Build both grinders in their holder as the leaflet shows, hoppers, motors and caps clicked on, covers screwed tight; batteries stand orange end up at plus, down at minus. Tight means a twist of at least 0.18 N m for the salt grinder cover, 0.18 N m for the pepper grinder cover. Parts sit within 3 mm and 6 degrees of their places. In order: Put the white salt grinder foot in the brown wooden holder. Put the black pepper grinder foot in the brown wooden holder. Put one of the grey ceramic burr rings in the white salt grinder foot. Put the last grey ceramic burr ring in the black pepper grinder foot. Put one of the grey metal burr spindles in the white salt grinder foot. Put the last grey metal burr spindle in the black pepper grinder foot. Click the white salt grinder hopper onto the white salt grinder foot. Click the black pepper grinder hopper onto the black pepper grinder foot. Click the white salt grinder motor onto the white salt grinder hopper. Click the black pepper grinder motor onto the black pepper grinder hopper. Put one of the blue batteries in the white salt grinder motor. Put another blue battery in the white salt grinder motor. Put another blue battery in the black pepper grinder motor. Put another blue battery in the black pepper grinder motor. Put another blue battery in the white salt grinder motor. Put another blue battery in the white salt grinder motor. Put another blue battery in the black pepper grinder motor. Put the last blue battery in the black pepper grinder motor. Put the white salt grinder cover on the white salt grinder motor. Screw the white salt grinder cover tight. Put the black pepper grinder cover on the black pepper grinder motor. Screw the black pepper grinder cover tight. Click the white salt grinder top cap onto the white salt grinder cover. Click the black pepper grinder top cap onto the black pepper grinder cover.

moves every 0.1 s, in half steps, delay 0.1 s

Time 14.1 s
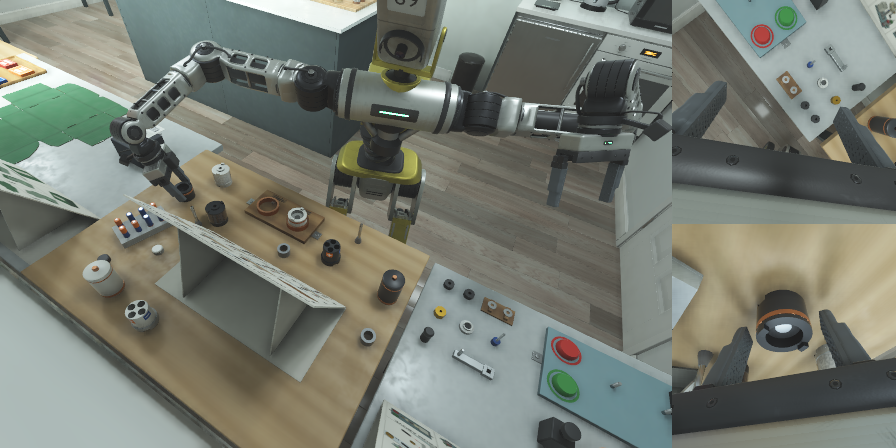C549 R402672425534594506484500599069e422600479 L627604359508588453401500483110e673596417

hold
R500500500500500500474
hold
hold
hold
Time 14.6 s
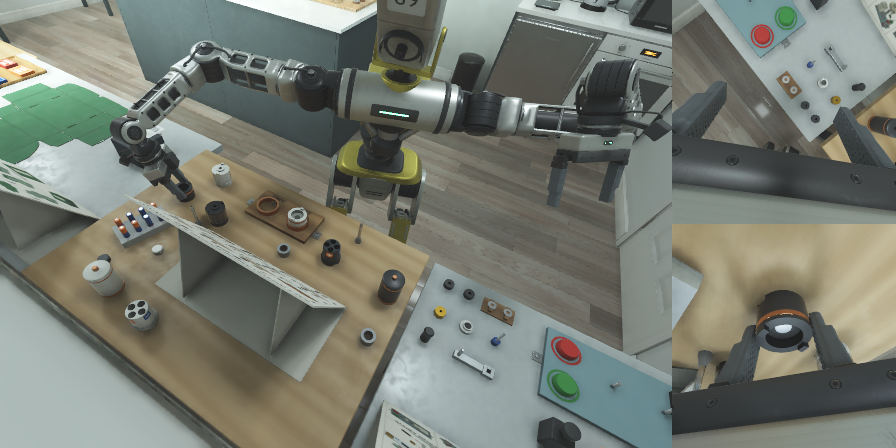C549 R402672425534594506484500599051e422600479 L627604359508588453401500483110e673596417

R502480499
R504446499498498499500
R522422496498496499500
R553416491498494499500
R582430485498492499500
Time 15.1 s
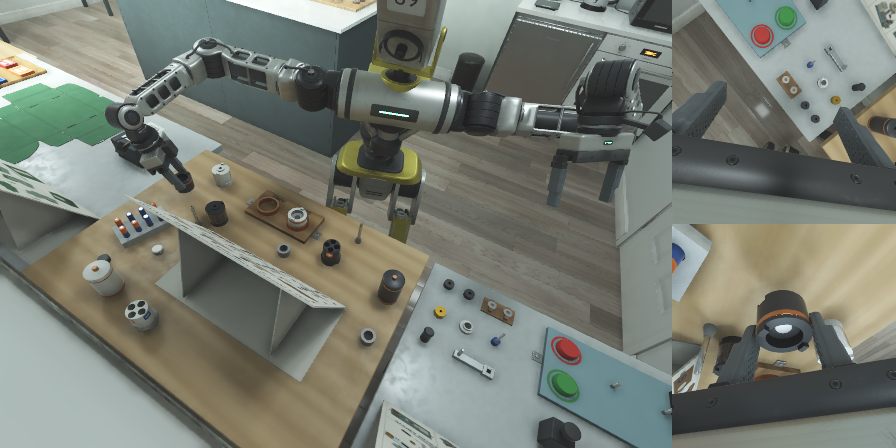C549 R405659424534594505482501598051e423599482 L627604359508588453401500483110e673596417

R603454483498492499500e510500528
R614476482497492497500
R619488479497492497500
R619496479497490497500
R621502479497490497500
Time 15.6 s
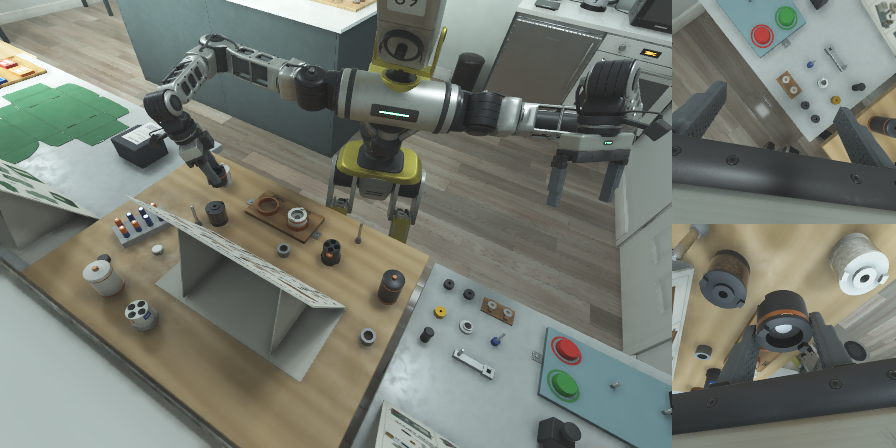C549 R434650419533594506474503597051e425598487 L627604359508588453401500483110e673596417

R619512479497492497500
R617524478497492497500
R595540482497494497500
R560556488499496498500
R528550496
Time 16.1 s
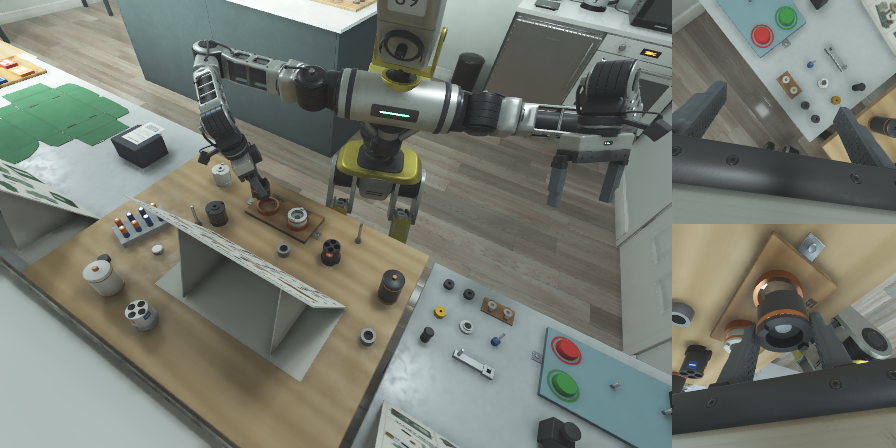C549 R462657414534594505467506594051e422599480 L627604359508588453401500483110e673596417

R511526499499498498500
hold
hold
hold
R501506498
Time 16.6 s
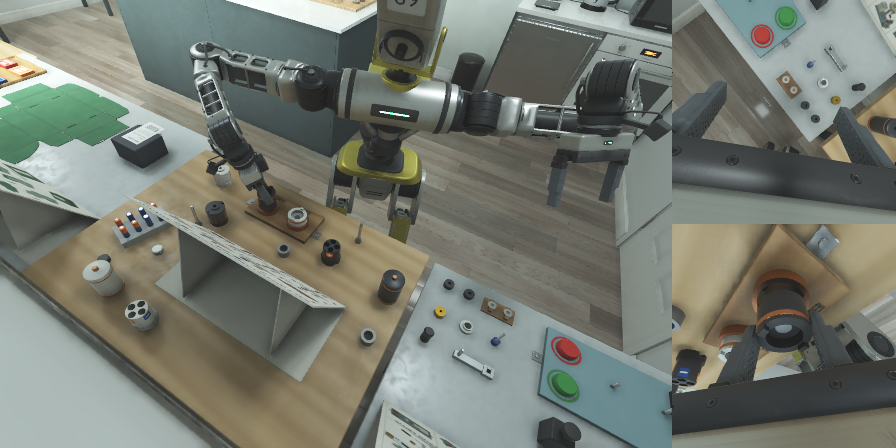C549 R464662414535594506466507594051e421600478 L627604359508588453401500483110e673596417

R501512496
R501514496
R500510500
R499506504
R499504504
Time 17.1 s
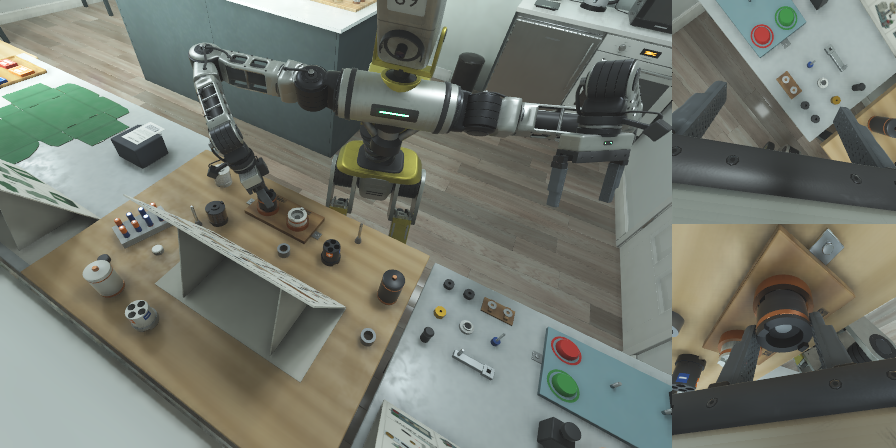C549 R465664413535594506466507594051e421601477 L627604359508588453401500483110e673596417

R499506502504500501500
R501508498510500503500
R501512498510500503500
R501512498507500504500
R501510498
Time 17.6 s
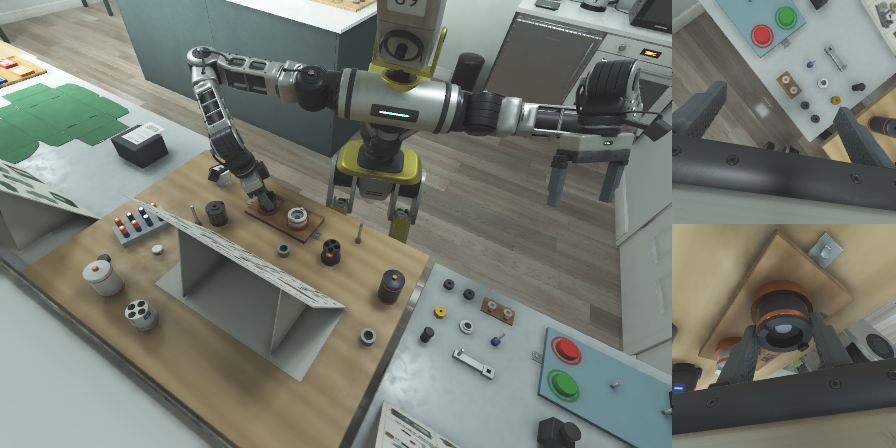C549 R465667413533594511466501594051e420602474 L627604359508588453401500483110e673596417

R501508498
R500506500
hold
hold
R500502500500500500514
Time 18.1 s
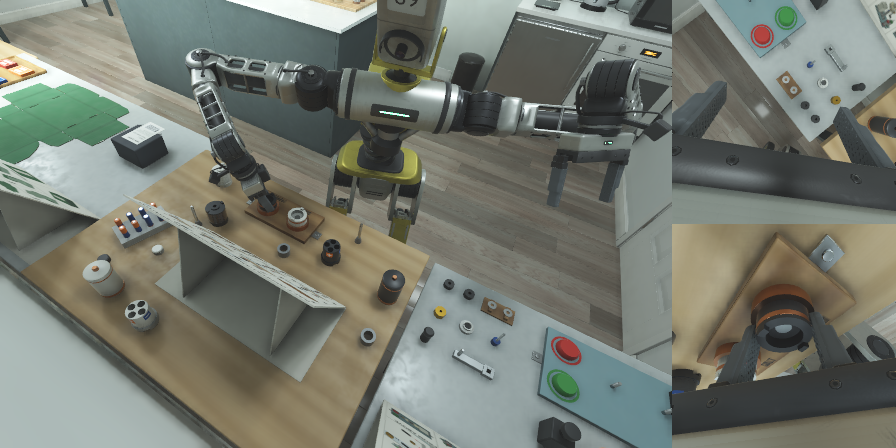C549 R465668413532594512467500594051e420602472 L627604359508588453401500483110e673596417

hold
hold
hold
R502480499
R506448495500502500500
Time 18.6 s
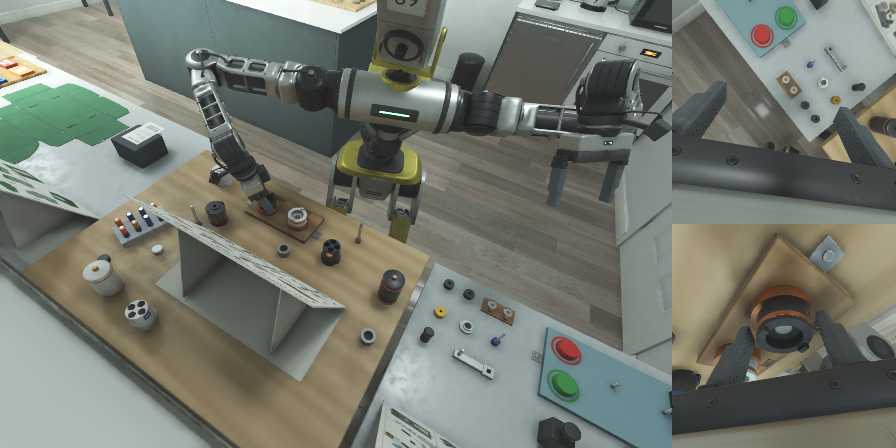C549 R465668413532594512467500594065e420603472 L627604359508588453401500483110e673596417

R527438479500508500500
R562452454499514502500
R585470431499518504500
R590484420499522504500e500524373
R590492416499524504500e514522367
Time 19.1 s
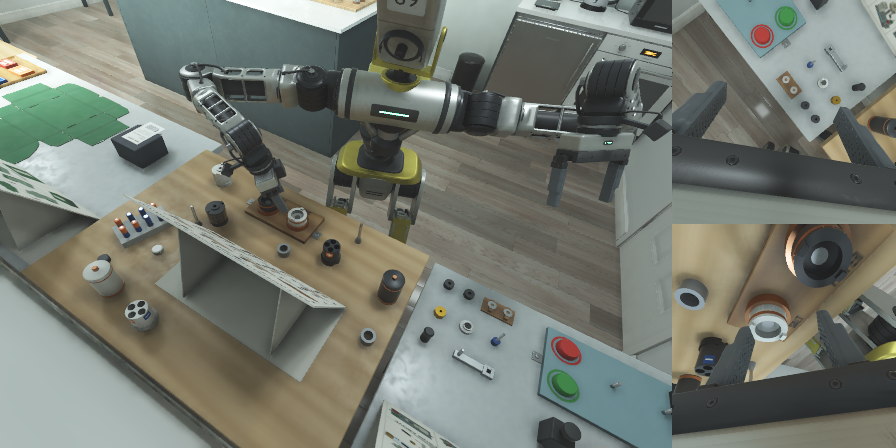C549 R479656402531595507477500597065e419606459 L627604359508588453401500483110e673596417

R584496412498526506500e527516368
R581498409499528504500e539518376 L500502500
R578498406498528506500e550510381
R574502405498530506500
R571502402498530506500
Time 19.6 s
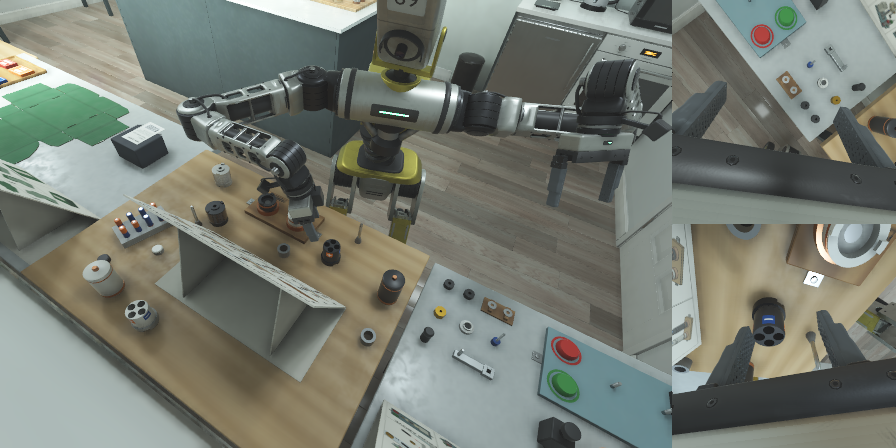C549 R501655377527596500502500600065e427611424 L627604359508588453401500483110e673596417

R567502399501530504500
R564504396501530504500
R558506394500530506500
R555508393500528506500
R550510394499526504500
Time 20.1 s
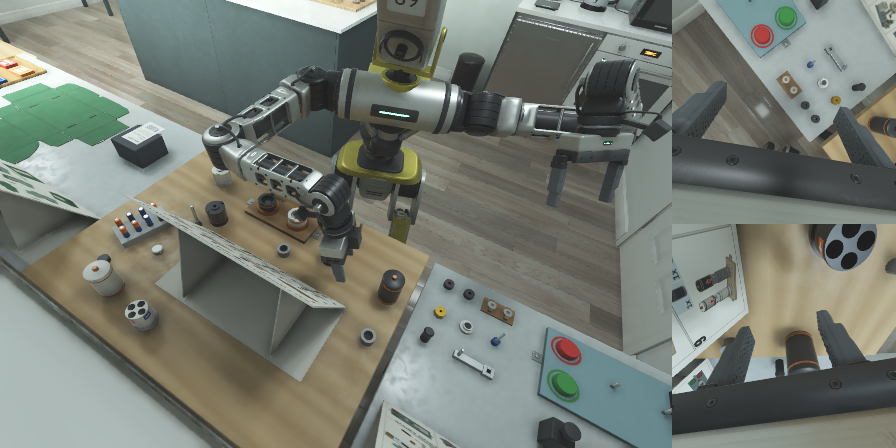C549 R519656350521598494529499596065e448611399 L627604359508588453401500483110e673596417

R543512398499524504500e591490452
R534518406499520504500e589490462
R527524414499516502500
R520536431499514502500
R511548449499512502500
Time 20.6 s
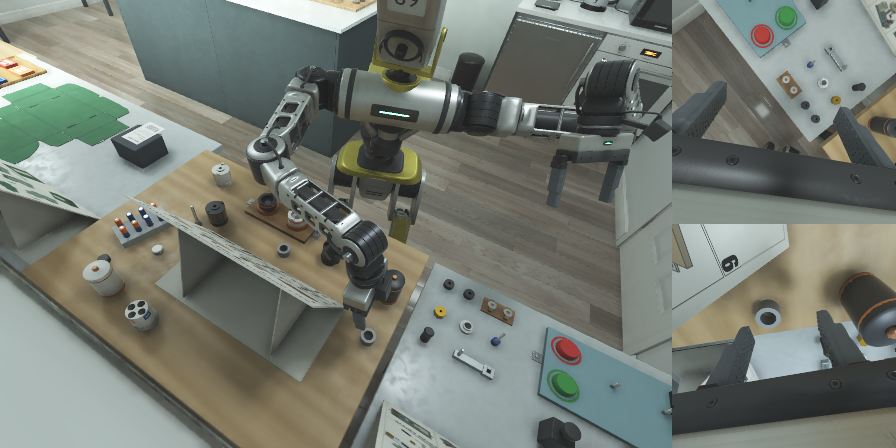C549 R530660325517598492547499588065e474609386 L627604359508588453401500483110e673596417

R503544468499508502500
R498524485
hold
R496502499
hold
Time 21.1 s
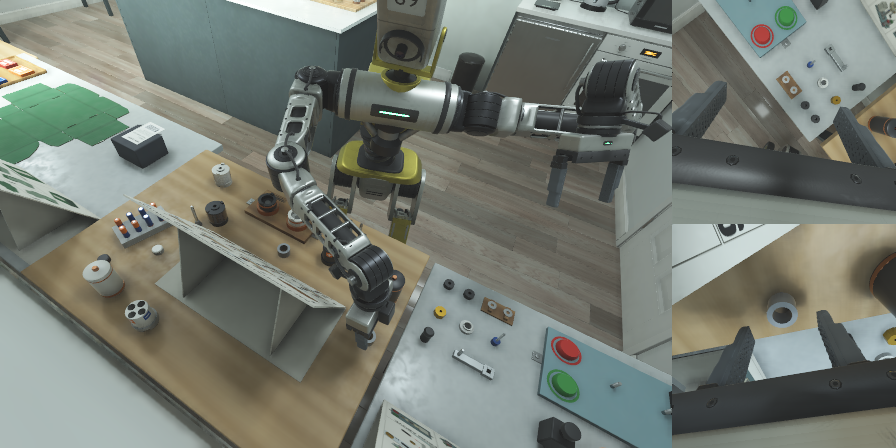C549 R531667319515598491551500586065e484612385 L627604359508588453401500483110e673596417

R498504499500500500487
R500506500
R500512500
R500518500
R500522500
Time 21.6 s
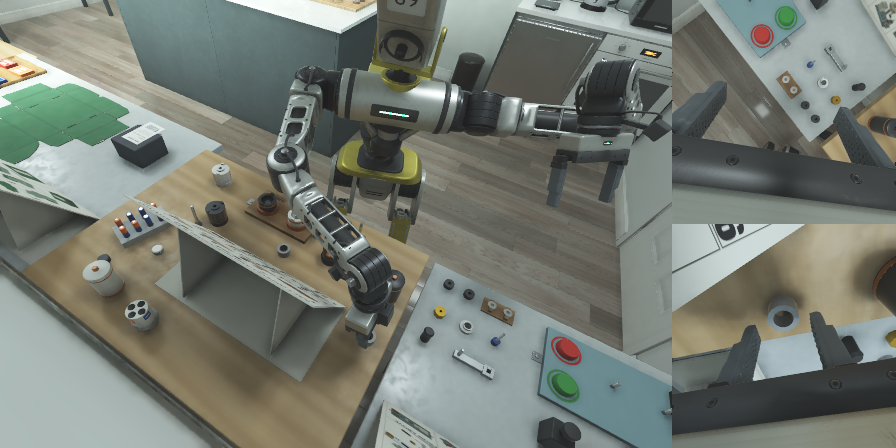C549 R531669319515598491551500586052e484613385 L627604359508588453401500483110e673596417

R501524498
R500518500
R500508500
R498502499
hold
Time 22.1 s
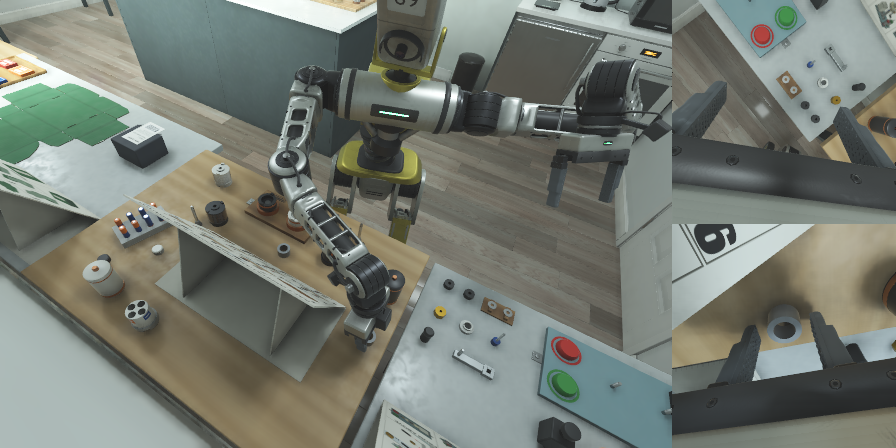C549 R531673319515598491551500586052e484615385 L627604359508588453401500483110e673596417

hold
R500500500500500500473
hold
hold
hold
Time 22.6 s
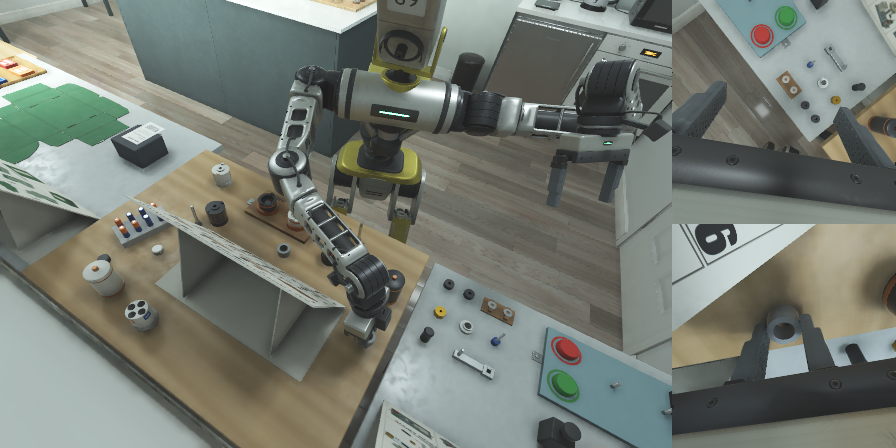C549 R531673319515598491551500586032e484615385 L627604359508588453401500483110e673596417

R500484508500498500500
R500458521500494500500
R498444541500486500504
R497450566500476500500e434474512
R495458588502466501500e425482520
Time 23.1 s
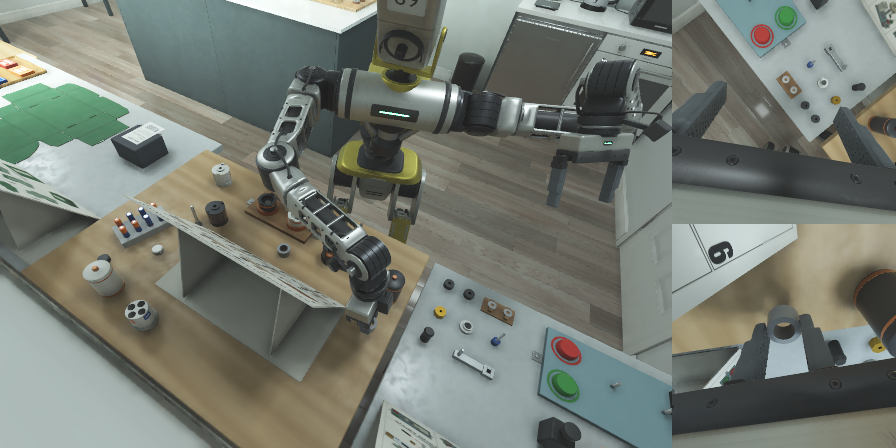C549 R530665325516598492544501590032e478613385 L627604359508588453401500483110e673596417

R492462604502460501500e424488525
R493462615502454499500
R493462621502450499500
R493464623502448501500
R493466623502450501500
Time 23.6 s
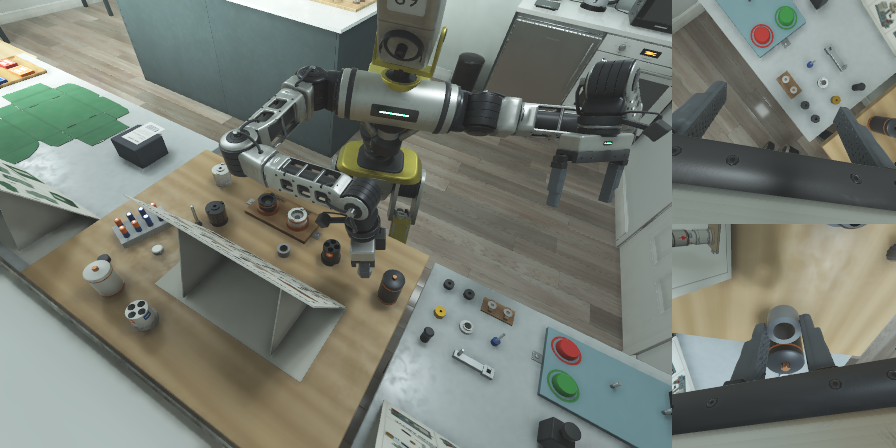C549 R529654355518598498505501600032e459609392 L627604359508588453401500483110e673596417

R494468619502456501500e462484522
R494470613502464501500
R494478584504476501500
R496490541
R499498510502496499500
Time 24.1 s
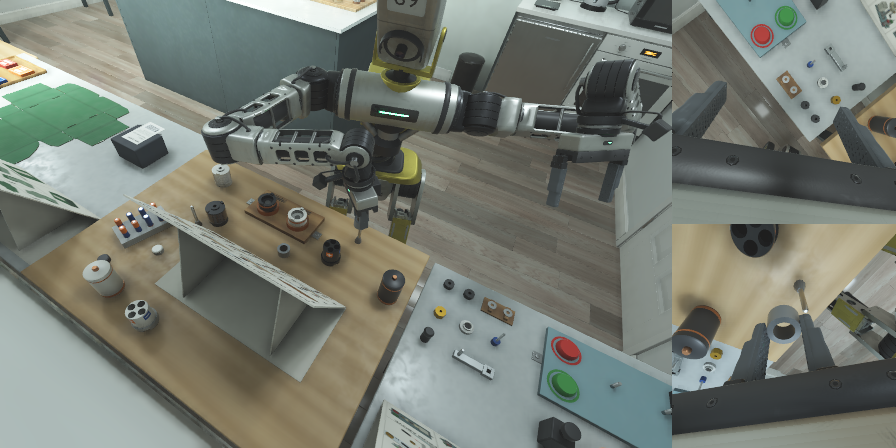C549 R527647382516599504473500596032e449606398 L627604359508588453401500483110e673596417

hold
R501500498500500500500
B500500502
B500500509
B500500520
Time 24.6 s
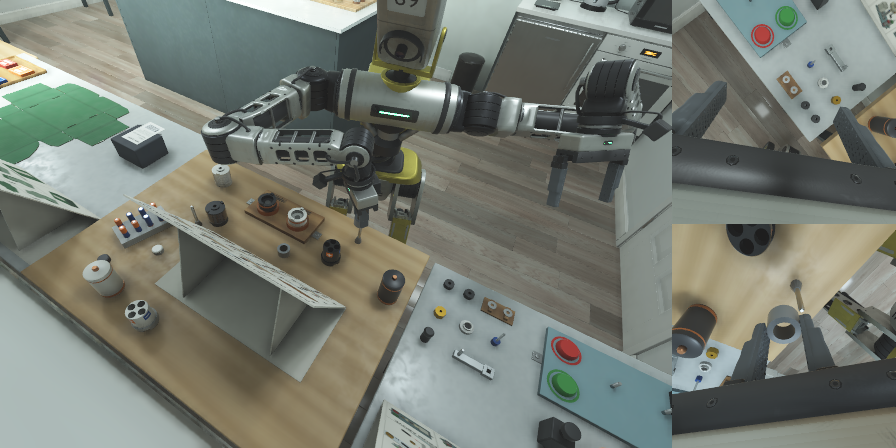C549 R527647382517598505472500596032e449606398 L627604360508588453402500482110e674596417

R502500501 L502500501 B500500531
B500500540
B501500549
L501500502 B501500557
B501500564
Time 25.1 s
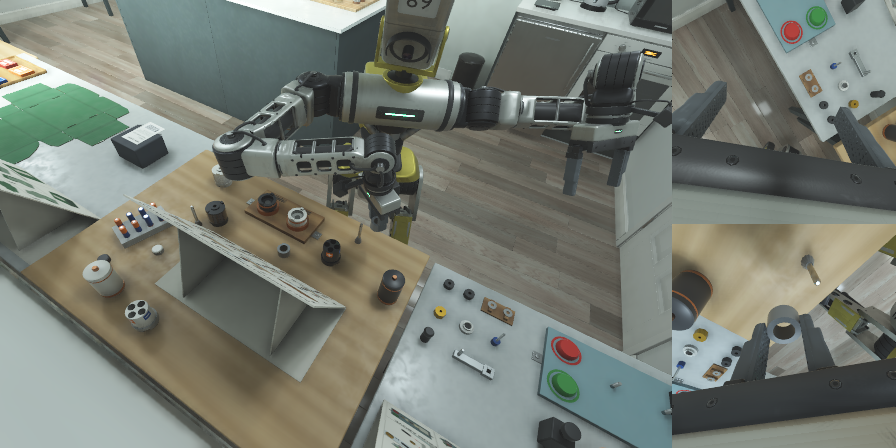C549 R539647379516598507459500591032e458606385 L641604372515588454405500469110e678596433

B500500569
R502498501 B501500574
B501500577
B501500579
B501500580
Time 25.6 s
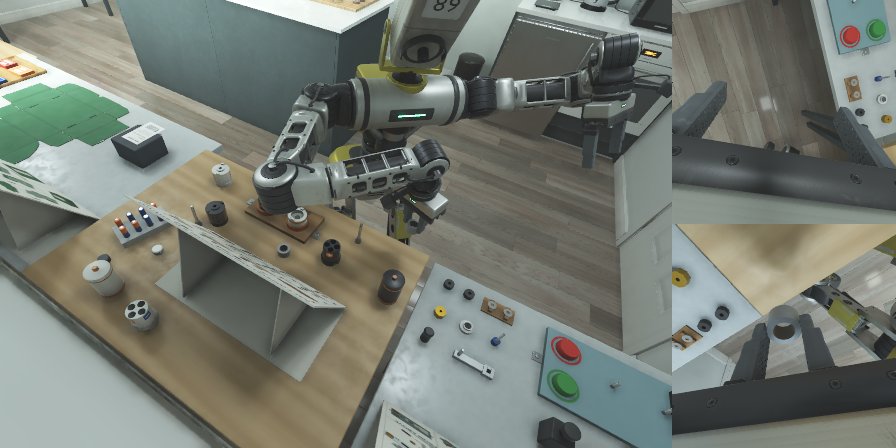C549 R562647379513598511436500576032e481606363 L662604400527588460417500444110e681596467

B501500579
B501500576
B501500571
B501500566
B500500561
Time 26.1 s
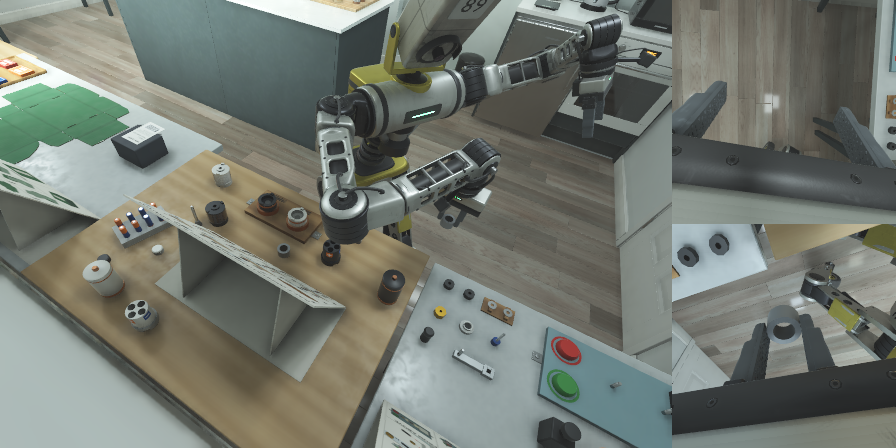C549 R584647385509598515416500555032e512606347 L675604433537588469437500423110e673596504

B500500553
R498500499 B500500544
B501500535
L501500498 B501500526
L501500498 B500500515
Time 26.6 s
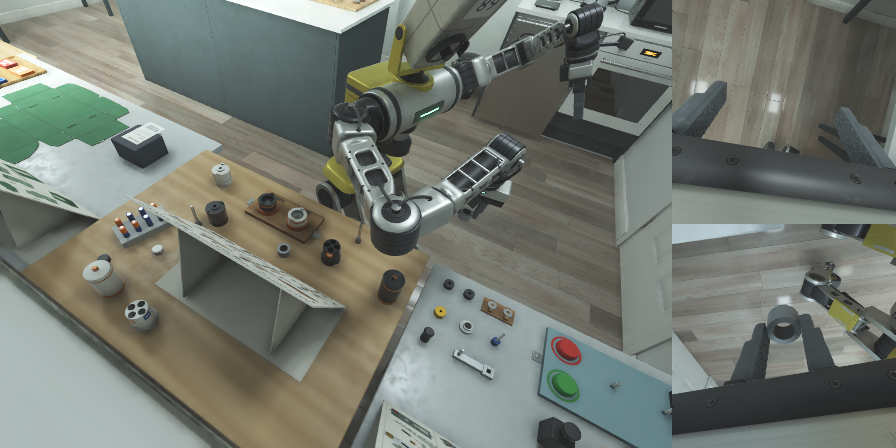C549 R597647392507598516408500540032e534606342 L677604455542588476451500413110e663596526

R498500499 L499500496
R498500499 L499500498 B493500497
B482501492
B470501487
B461501483
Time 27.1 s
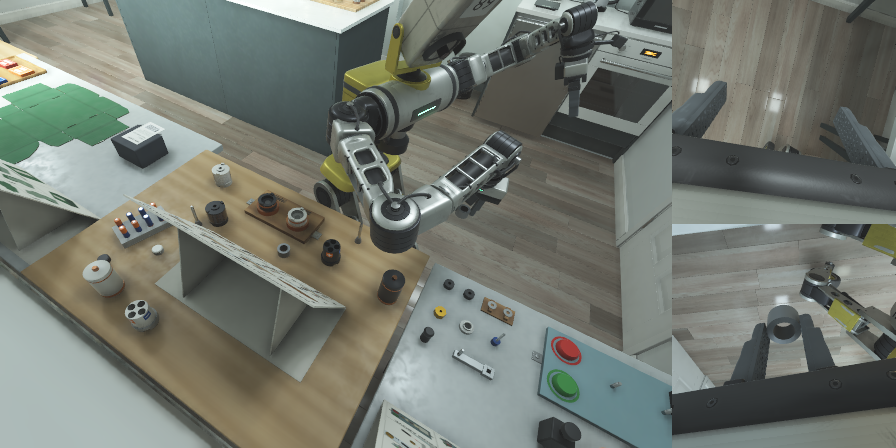C549 R594647395507598516408500540032e534606344 L674604458542588476451500413110e660596530

B452500479
B445501476
L498498501 B439501473
B436502471
B434502470
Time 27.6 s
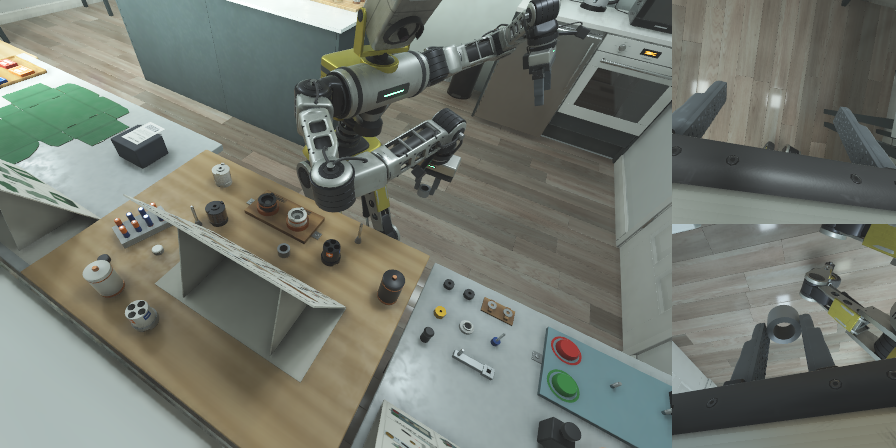C549 R569647414508598515412500548032e507606366 L655604470539588473444500417110e648596542

B434502471
B436502472
B439502473
B445501475
B452501478
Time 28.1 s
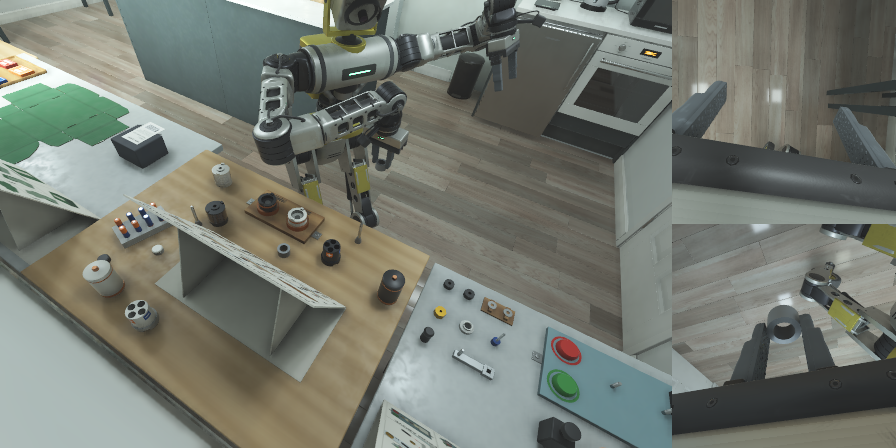C549 R543647440510598514418500557032e476606399 L634604486536588469435500424110e635596558

B461501483
B471500487
B481500492
B492500496
B502500493
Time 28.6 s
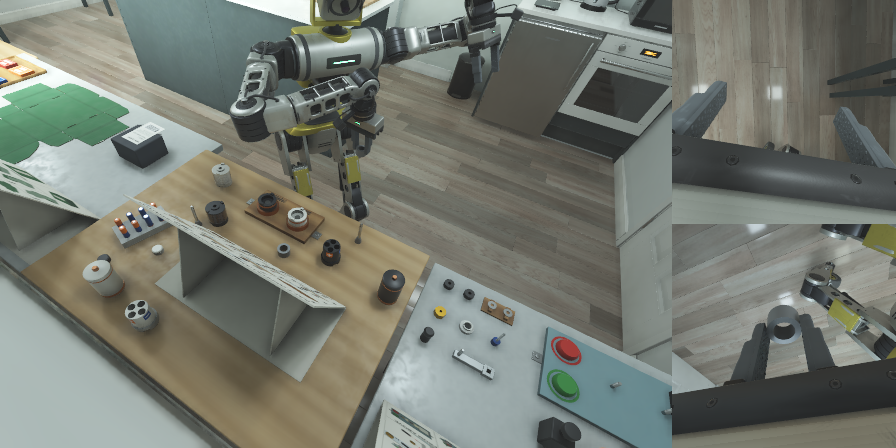C549 R531647453511598514421500561032e460606419 L625604495535588467431500428110e628596568

L502502499 B511500483
B517499470
B524499458
L499500498 B530499448
R499500498 L499500496 B535498439
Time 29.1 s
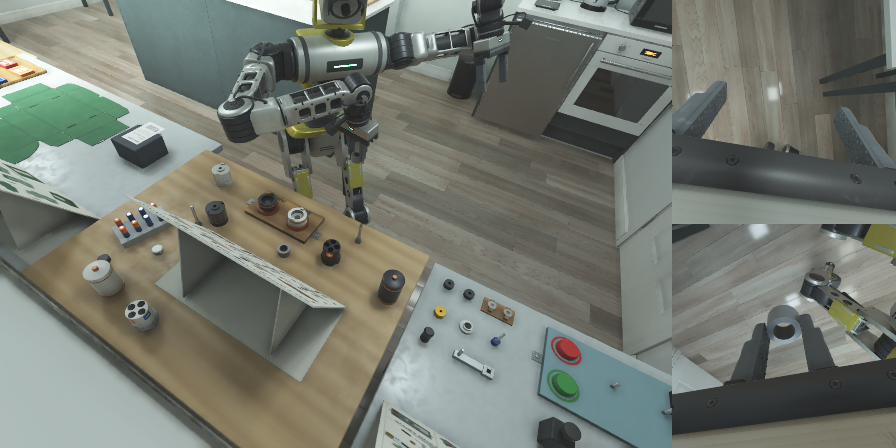C549 R526647443512598512427500569032e453606417 L624604475531588463424500435110e634596552

B538497431
B541497426
L499500498 B542497424
B542497425
B541497427
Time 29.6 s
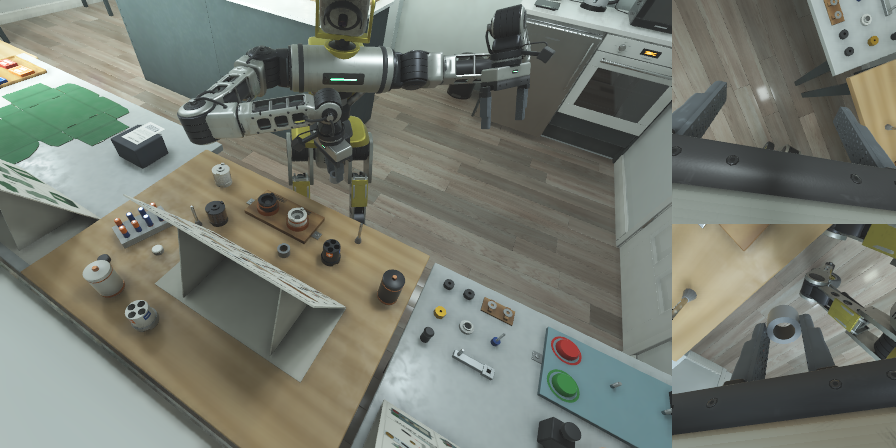C549 R509647419515598509449500586032e432606414 L612604423520588457409500458110e642595497

B539497431
B535498438
B530499447
L501498504 B524499457
B517499468
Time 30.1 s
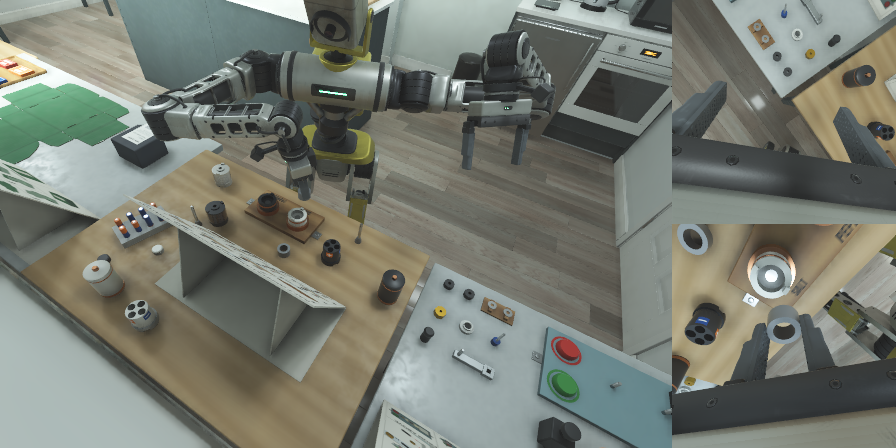C549 R489647402517598505470500595032e413606416 L590604382509588453402500480110e636595445

L501500502 B510500481
R502500501 L503500503
R504500501 L505500504
hold
hold
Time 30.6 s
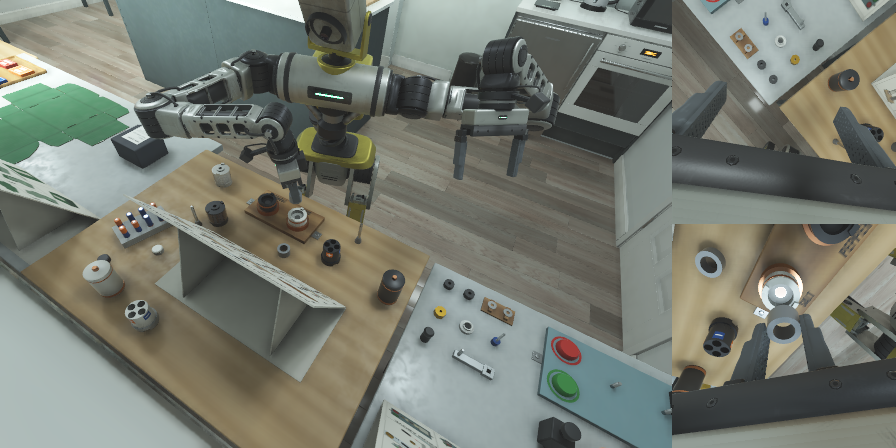C549 R485647400517598505474500597032e408606417 L585604376507588453401500485110e632596432

hold
hold
R502522501494494498500
R504546499488490497500
R504554499488490497500
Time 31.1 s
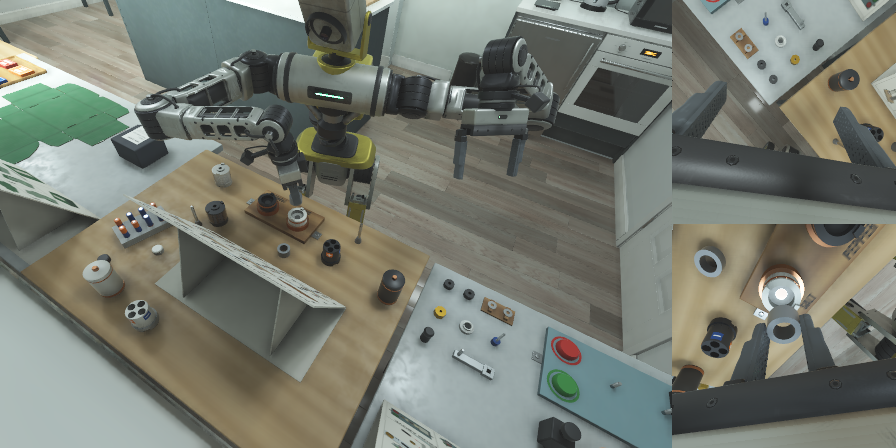C549 R486650400517598502472503596032e408607418 L585604376507588453401500485110e632596432

R502548501490492497500
R502528501
R502508501498498499500
R500500500
hold
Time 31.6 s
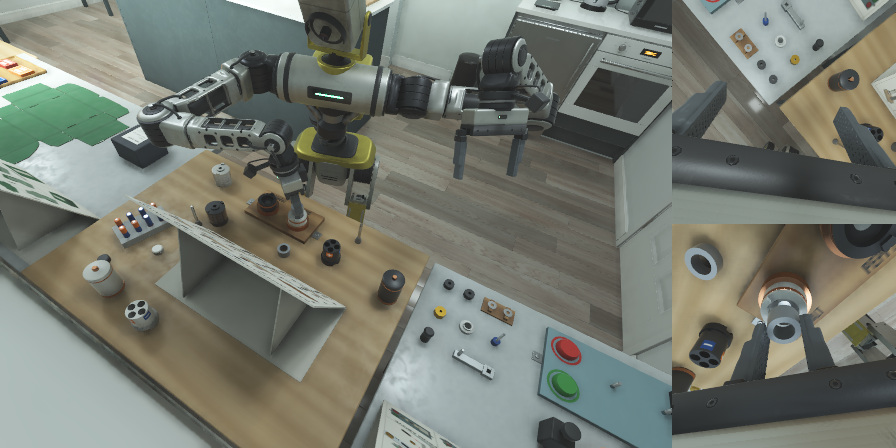C549 R486658400519598497467509594032e406613419 L585604376507588453401500485110e632596432

hold
R501506498
R499510498
R499510498
R498508499
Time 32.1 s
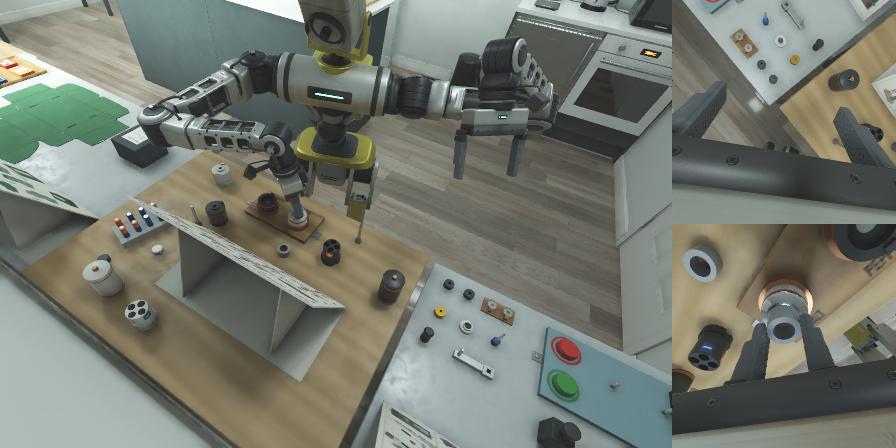C549 R486660400519598497467509594032e406613419 L585604376507588453401500485110e632596432

R499506502
R499504504502500501500
R499506502506500502500
R500510500510500503500
R501516498512500503500
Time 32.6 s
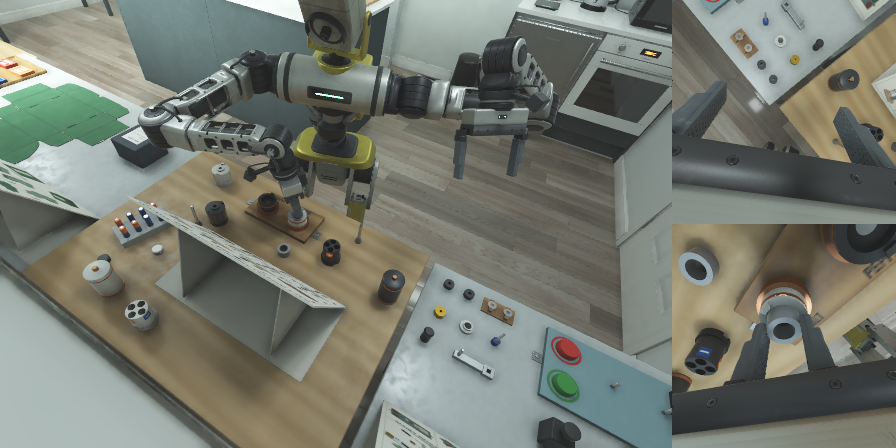C549 R486661400519598500467506594032e406614419 L585604376507588453401500485110e632596432

R498518499511500505500
R496516499
hold
hold
R494500500496502501500
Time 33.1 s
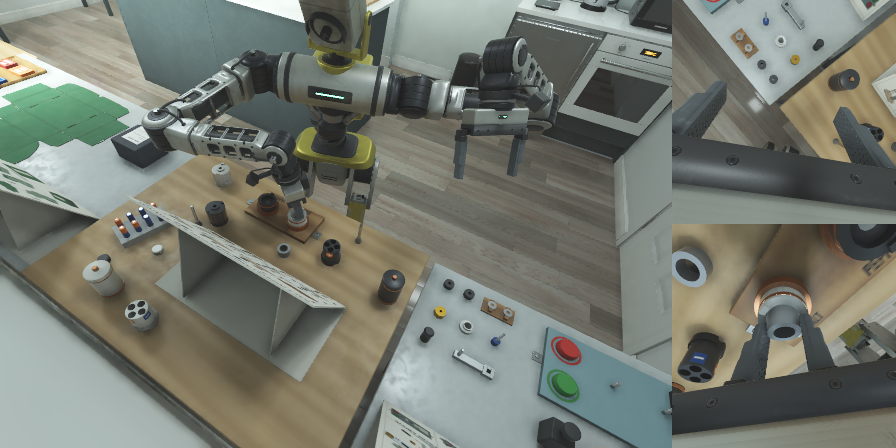C549 R487663400517598505466501594032e409615418 L585604376507588452401500485110e633596432

R494490500492502500500
R494480500490500497500
R496476501490500497500
R500484500494500498500
hold
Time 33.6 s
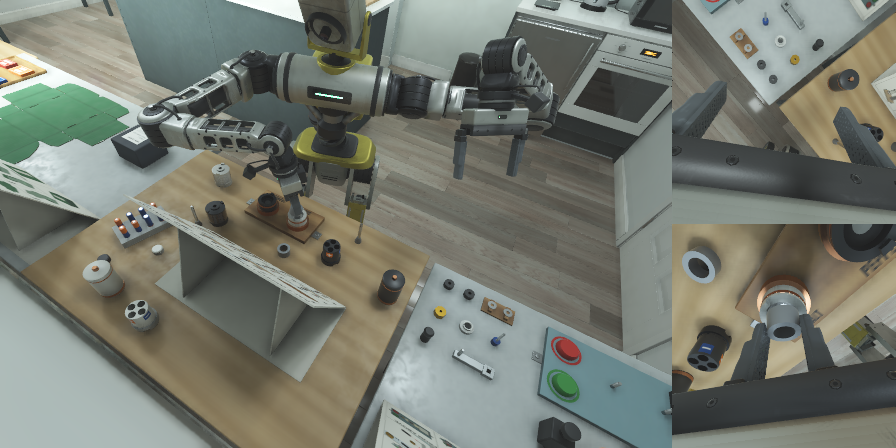C549 R486659400519598498467508594032e406613419 L585604376507588453401500485110e632596432

hold
hold
R502500501504480493500
R502500501508460486500
R500502500511452484500
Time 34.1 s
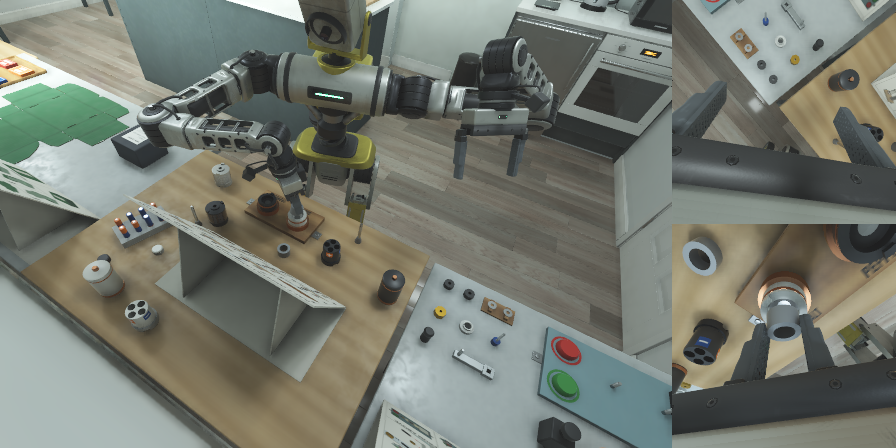C549 R486658400522597502458508590032e406613420 L585604376507588453401500485110e632596432

R500502500511452484500
R500500500511452483500
R500500500511452483500
R500500500511454484500e513508491
R500500500510456486500
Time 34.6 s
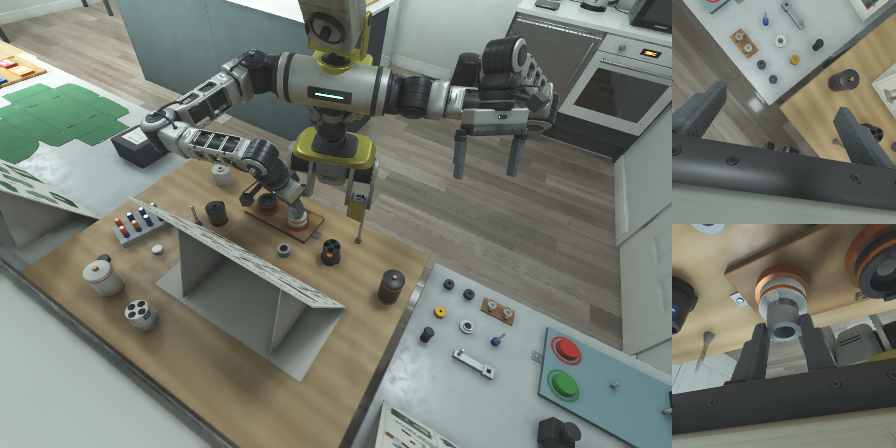C549 R486659400531592525424509564032e406618421 L585604376507588453401500485110e632596432

R498500499507472492500
hold
hold
hold
R502506501
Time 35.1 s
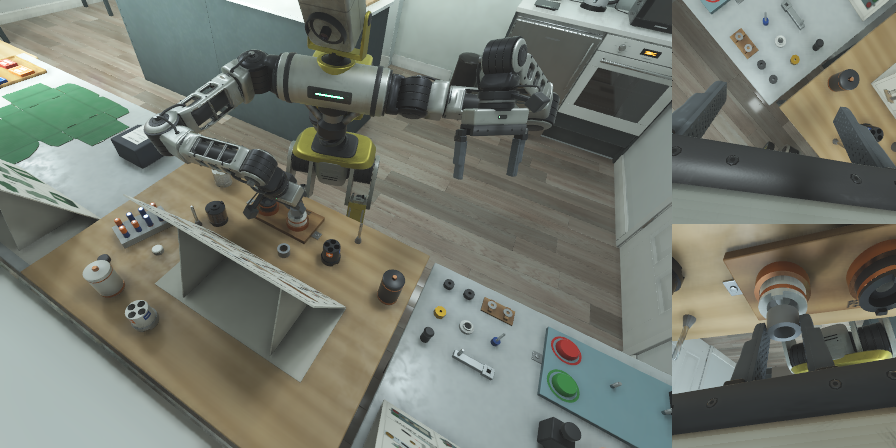C549 R486659400531589534415511551032e408619419 L585604376507588453401500485110e632596432

R502510501498500499500
R502510501
R500508500
R498506501
R496504501502500501500
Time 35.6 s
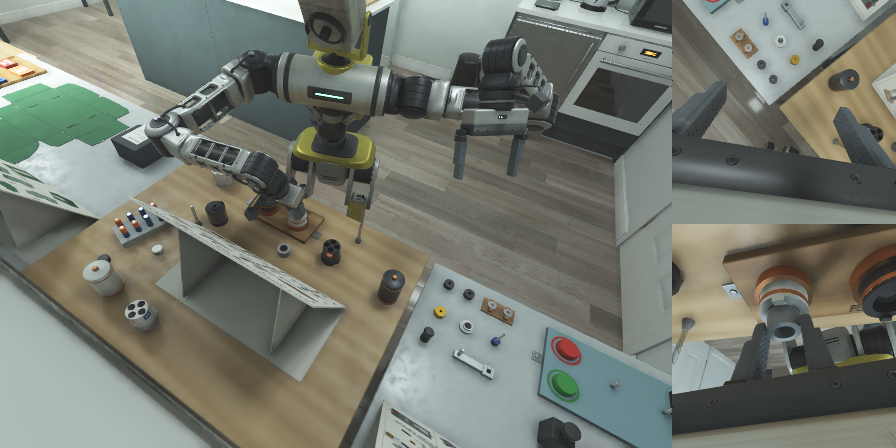C549 R486661400531589533415511551032e408620419 L585604376507588453401500485110e632596432

R498506501503500505500
R500508500505500510500
R502508499505500510500
R502508499505498510500
hold
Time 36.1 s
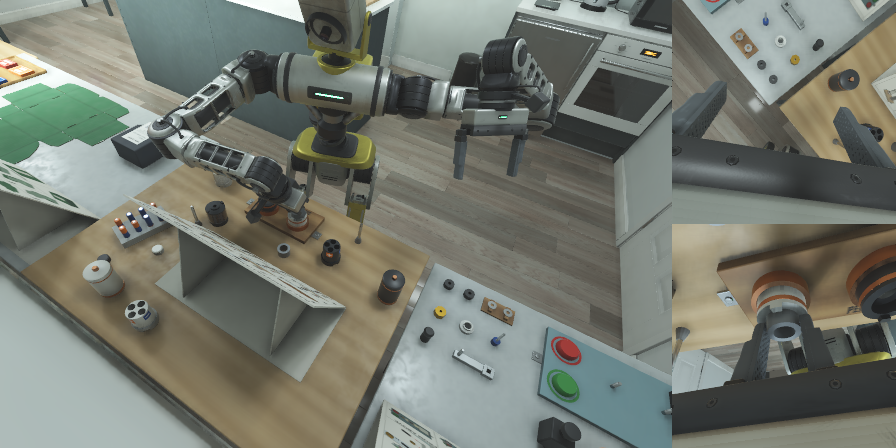C549 R486663400526589536414504551032e410620418 L585604376507588453401500485110e632596432

hold
hold
R500500500500502500520
hold
hold
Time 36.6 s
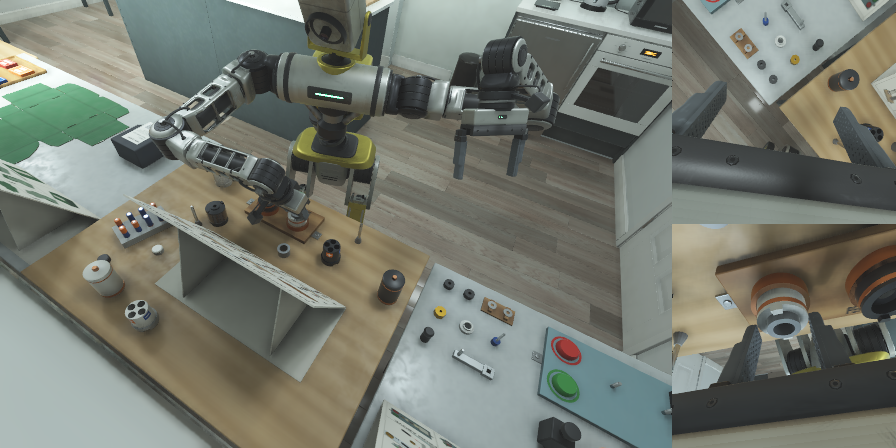C549 R486663400524590537414502551052e411620417 L585604376507588453401500485110e632596432

hold
R501496498
R497480489498508501500
R493466475493518504500
R487482452488536511500
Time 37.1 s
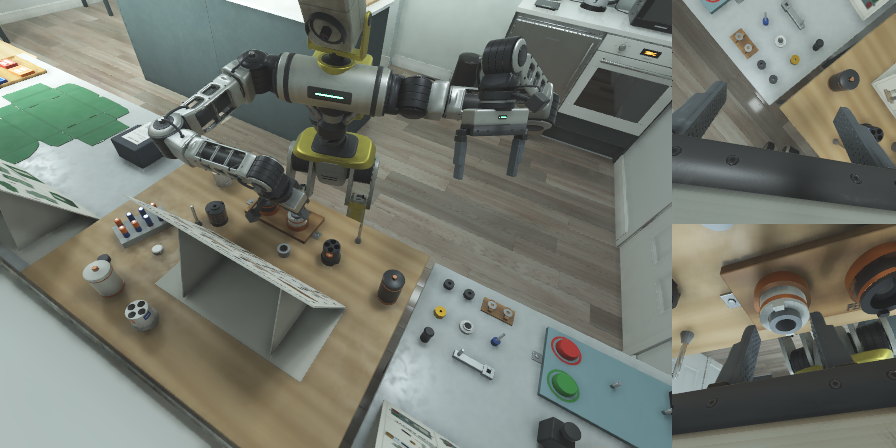C549 R486660398525590535416502555052e411619417 L585604376507588453401500485110e632596432

R482510432485554516500
R479522423484562518500e496486501
R477524429486562521500e501484496
R480530440490554520500e509490492
R484534454493540517500
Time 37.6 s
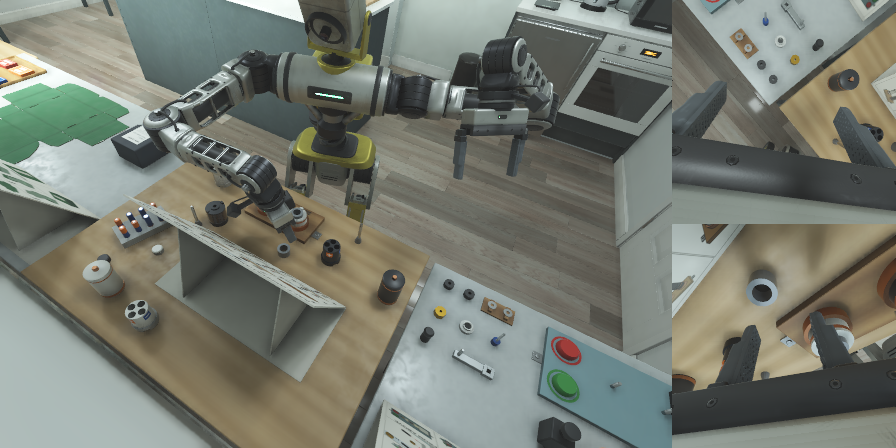C549 R480663381521597511453500588052e410614417 L585604376507588453401500485110e632596432

R491522474495522509500
R498508493
hold
hold
R500500500500500500500
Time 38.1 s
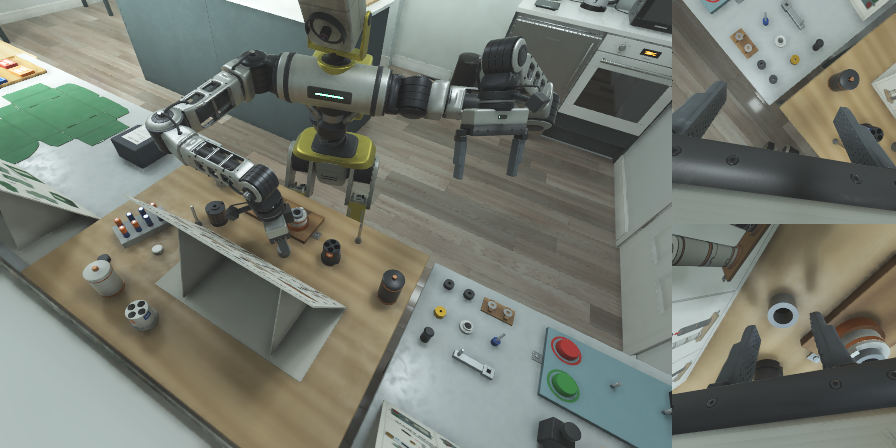C549 R479667376516598506467500594052e412614415 L585604376507588453401500485110e632596432

hold
R500508500
R500520500
R500526500
R500526500
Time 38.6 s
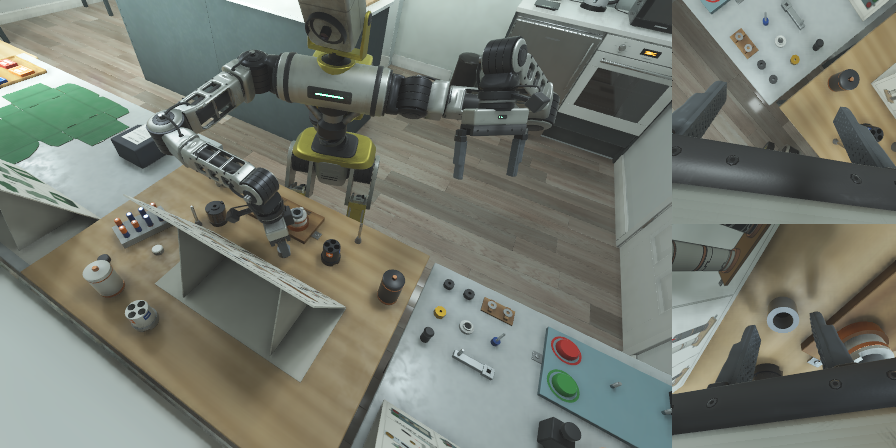C549 R479670376516598506467500594052e412615416 L585604376507588453401500485110e632596432

R500520500
hold
hold
hold
R500500500500500500473
